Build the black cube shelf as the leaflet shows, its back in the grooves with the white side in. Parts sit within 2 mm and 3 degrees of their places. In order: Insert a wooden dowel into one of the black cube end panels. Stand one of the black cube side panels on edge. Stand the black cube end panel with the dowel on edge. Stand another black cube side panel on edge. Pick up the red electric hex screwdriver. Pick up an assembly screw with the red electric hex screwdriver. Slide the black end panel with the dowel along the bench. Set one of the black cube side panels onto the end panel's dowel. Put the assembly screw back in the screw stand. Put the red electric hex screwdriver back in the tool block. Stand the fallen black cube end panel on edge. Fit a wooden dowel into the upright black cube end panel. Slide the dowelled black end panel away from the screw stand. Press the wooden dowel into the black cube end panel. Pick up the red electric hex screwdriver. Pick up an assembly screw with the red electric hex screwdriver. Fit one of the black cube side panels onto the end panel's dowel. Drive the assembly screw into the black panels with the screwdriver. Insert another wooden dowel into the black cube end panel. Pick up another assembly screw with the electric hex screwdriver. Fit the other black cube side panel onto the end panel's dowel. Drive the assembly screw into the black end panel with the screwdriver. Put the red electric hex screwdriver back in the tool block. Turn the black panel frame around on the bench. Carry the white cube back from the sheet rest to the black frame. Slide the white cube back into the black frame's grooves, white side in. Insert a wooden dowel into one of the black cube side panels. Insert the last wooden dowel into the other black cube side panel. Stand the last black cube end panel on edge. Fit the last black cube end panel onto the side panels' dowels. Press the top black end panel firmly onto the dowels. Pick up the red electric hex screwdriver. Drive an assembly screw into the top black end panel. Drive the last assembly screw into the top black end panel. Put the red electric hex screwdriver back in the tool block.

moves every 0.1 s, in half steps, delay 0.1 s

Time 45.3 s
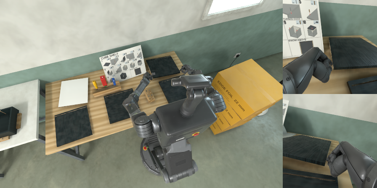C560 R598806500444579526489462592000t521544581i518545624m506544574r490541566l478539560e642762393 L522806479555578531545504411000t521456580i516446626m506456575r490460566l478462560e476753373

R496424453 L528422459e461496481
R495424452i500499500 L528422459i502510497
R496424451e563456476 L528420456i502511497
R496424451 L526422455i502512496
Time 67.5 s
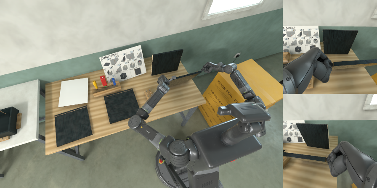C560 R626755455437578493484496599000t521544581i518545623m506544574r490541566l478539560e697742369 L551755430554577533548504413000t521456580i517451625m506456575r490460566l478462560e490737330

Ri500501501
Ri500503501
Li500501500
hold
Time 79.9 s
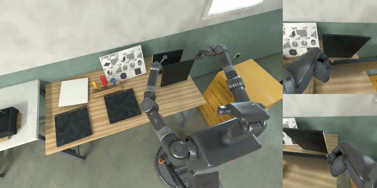C560 R617750485442579478485517597000t521544581i517548625m506544574r490541566l478539560e660717395 L541751460560579517548483414000t521456580i517452625m506456575r490460566l478462560e511720352

Li501506498
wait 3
Ri499499500
R486500489 L522492498
L522492495
R487500487
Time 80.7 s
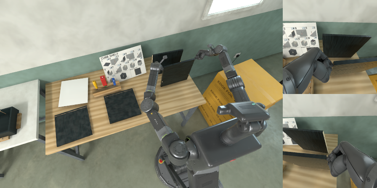C560 R617750485443579478485517597000t521544581i517548624m506544574r490541566l478539560e660717395 L541751460560579517547483414000t521456580i517453624m506456575r490460566l478462560e511720352

R486500486 L522492495i501504498
L522492495
Ri499501500 Li501503499
Li501504498
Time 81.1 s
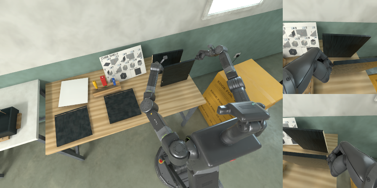C560 R617750484443579478485517597000t521544580i517547624m506544574r490541566l478539560e661719394 L542751459559579517547483414000t521456580i517454624m506456575r490460566l478462560e510721352

Ri498501500
Ri498502501 Li501502499
Li501502499
Ri499501500
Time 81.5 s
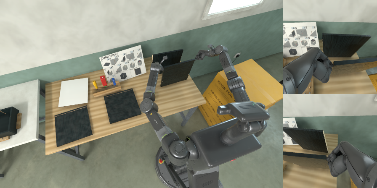C560 R617750484442579478485517597000t521544581i517548625m506544574r490541566l478539560e661719394 L542751459560579517547483414000t521456580i518454624m506456575r490460566l478462560e510721352

hold
Ri499500500
R489502494i498501500 L517492498
R498502496i499500500 L508492496
R507502498i499497499 L501492493i500502500
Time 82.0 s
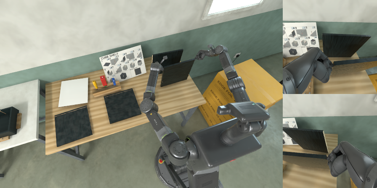C560 R617750484442579478485517597000t521544581i517550625m506544574r490541566l478539560e661719394 L542751459560578517547483414000t521456580i518454624m506456575r490460566l478462560e510721352

R513500500 L492494491e488496496
R519498502 L483496489
R523496503i500499500 L473496489i499497501
R519496502 L476496491
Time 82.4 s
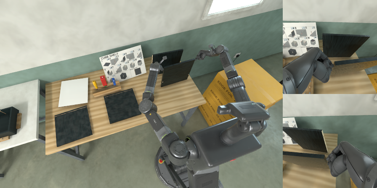C560 R619751485442578477484517597000t521544581i517548625m506544574r490541566l478539560e660717395 L541751458561578517546483413000t521456580i518456623m506456575r490460566l478462560e507720351

Ri500501500 L485498493
R501496496i500501500 L497498495i500498501
hold
Ri500499500
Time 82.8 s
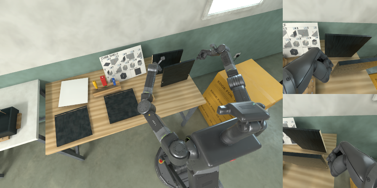C560 R622751486442578477484517597000t521544581i517548624m506544574r490541566l478539560e659714395 L538750457561578517546483413000t521456580i517453624m506456575r490460566l478462560e506721350

Ri500498500
Ri500499500
Ri500501500
L499498494
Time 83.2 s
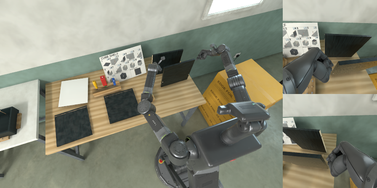C560 R622751486442578477484517597000t521544581i517547624m506544574r490541566l478539560e659714395 L538750457561578517546483413000t521456580i517452625m506456575r490460566l478462560e506721350

hold
hold
Ri500502501
hold
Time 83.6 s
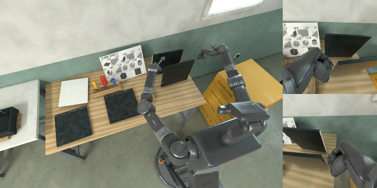C560 R622751486442578477484517597000t521544580i518546624m506544574r490541566l478539560e659714395 L538750457561578517546483413000t521456580i517452625m506456575r490460566l478462560e506721349

hold
hold
hold
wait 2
R514480486 L491480480
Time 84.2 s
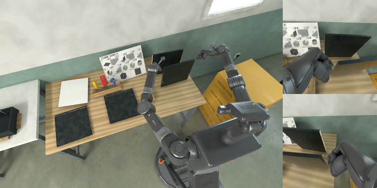C560 R622751486442578477484517597000t521544581i518548625m506544574r490541566l478539560e659714395 L538750457561578517546483413000t521456580i517452625m506456575r490460566l478462560e506721349

R529462477 L486462463
R538434459 L487436443
R529422441e578522476 L497424431502500501500
R506444423502500501500 L487444417
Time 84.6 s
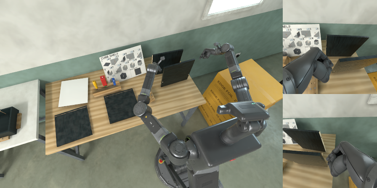C560 R627743482442578477484517597000t521544581i518548625m506544574r490541566l478539560e667718393 L536743450561578517546483413000t521456580i517452625m506456575r490460566l478462560e499721346

R478484413503498503500 L473482412504500501500
R451524411503498503500 L458526415504500501500
R438546417506498502500 L453548421504500501500
R433558420506498502500 L451562424504500501500e446534418
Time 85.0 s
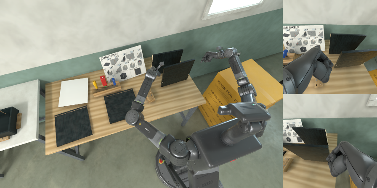C560 R623741466442579479484514598000t521544581i518548625m506544574r490541566l478539560e682728386 L531741434559578520547486413000t521456580i517452625m506456575r490460566l478462560e487723334

R436560423505498504500 L452562425504500501500
R438558421505498504500 L454560427506500502500
R438560421505498504500 L454562427506500502500
R439560423506498502500 L454562427506500502500
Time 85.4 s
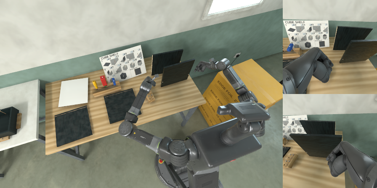C560 R610753451441578481483510598000t521544581i518548625m506544574r490541566l478539560e687739377 L522753420558578523548490413000t521456580i517452625m506456575r490460566l478462560e477729318

R436562423506500502500 L454562427504500501500
R436560423506500502500 L452560428504500501500
R436560423 L452562428506498502500
R438560424505498504500 L454562427506498502500
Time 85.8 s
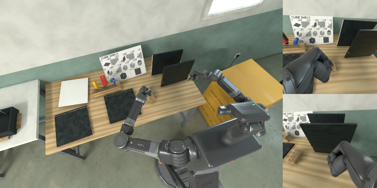C560 R598765437440578484483506598000t521544581i518548625m506544574r490541566l478539560e688748370 L513765407557578526548494413000t521456580i517452625m506456575r490460566l478462560e471732300

R438560424506498502500 L455560428506500502500
R439562423506498502500 L454560427506500502500
R438560421506500502500e476548463 L454562427506500502500
R439562423506500502500e473550457 L455562428504500501500
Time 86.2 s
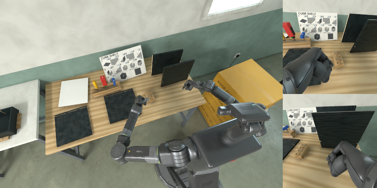C560 R586777422439578486482503598000t521544581i518548625m506544574r490541566l478539560e685758363 L504777393556578529549498413000t521456580i517452625m506456575r490460566l478462560e468731284

R436562423506498502500 L455562428504500501500
R439562425506498502500 L455560428506498502500
R441558427 L457560429506498502500
R452550438503500503500 L464550443
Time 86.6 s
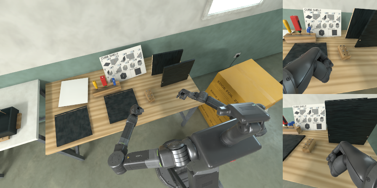C560 R574789408438577489481498598000t521544581i518548625m506544574r490541566l478539560e679768354 L495789379555577533549502413000t521456580i517452625m506456575r490460566l478462560e466726272

R464536456503500503500 L473536457502500501500
R482520478 L488518477502500501500
hold
R501500498
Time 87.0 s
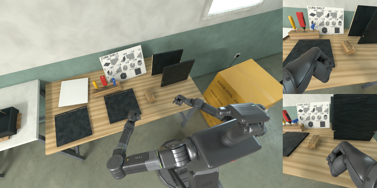C560 R567796400437577490481497598000t521544581i518548625m506544574r490541566l478539560e673774346 L490796372554577534550504413000t521456580i517452625m506456575r490460566l478462560e466723266

hold
hold
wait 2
R503500503 L503500505
hold
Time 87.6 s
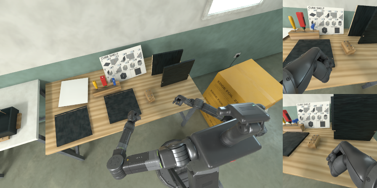C560 R567796399437577490481497598000t521544581i518548625m506544574r490541566l478539560e673774346 L490796372554577534550504413000t521456580i517452625m506456575r490460566l478462560e466723266

hold
R503500503
hold
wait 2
B500503500
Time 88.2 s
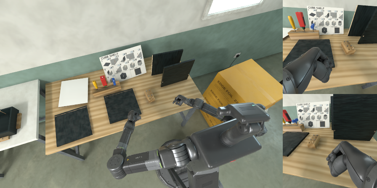C560 R568796400437577490481497598000t521544581i518548625m506544574r490541566l478539560e673774346 L490796372554577534550504413000t521456580i517452625m506456575r490460566l478462560e466724267

B500508500
B500514500
B500519500
B500524500
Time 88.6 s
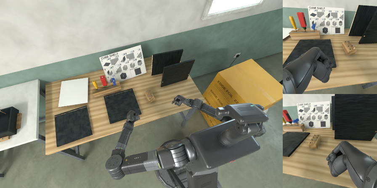C560 R565796399437577490481497598000t521544581i518548625m506544574r490541566l478539560e671774345 L487796371554577534550504413000t521456580i517452625m506456575r490460566l478462560e464724266

B500529500
B500534500
B500539500
B500543500
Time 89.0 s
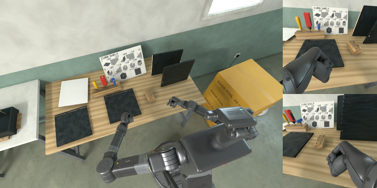C560 R553796395437577490481497598000t521544581i518548625m506544574r490541566l478539560e660774341 L475796367554577534550504413000t521456580i517452625m506456575r490460566l478462560e453724262

B500546500
B501550500
R500498500 B501554501
B500558501
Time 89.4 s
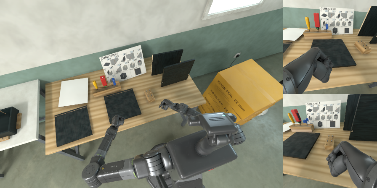C560 R537796390437577490481497598000t521544581i518548625m506544574r490541566l478539560e642774336 L459796362554577534550504413000t521456580i517452625m506456575r490460566l478462560e435724256

B500560500
B500563500
B500564500
B500566501
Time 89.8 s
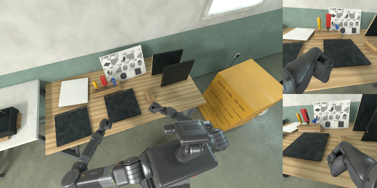C560 R509796381437577490481497598000t521544581i518548625m506544574r490541566l478539560e618774328 L432796353554577534550504413000t521456580i517452625m506456575r490460566l478462560e411724248

B501567500
B501569500
L502498501 B500569500
B500569501
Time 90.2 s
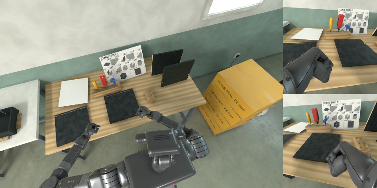C560 R483796372437577490481497598000t521544581i518548625m506544574r490541566l478539560e592774319 L406796344554577534550504413000t521456580i517452625m506456575r490460566l478462560e385724240

B500568500
B500568500
B500567500
B500564501
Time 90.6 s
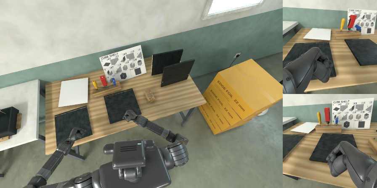C560 R459796364437577490481497598000t521544581i518548625m506544574r490541566l478539560e565774310 L382796336554577534550504413000t521456580i517452625m506456575r490460566l478462560e358724230

B500562500
B500560500
B501558500
B501555501
